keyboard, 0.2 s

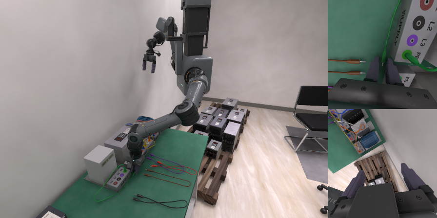R -136 334 1400, -16 98 -8, -74 -7 67, 94. L -192 782 751, -13 99 6, -91 -14 39, 21. Base. Camera 817, -1 45 90, 100 2 0

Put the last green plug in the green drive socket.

L> a2 f13 w1
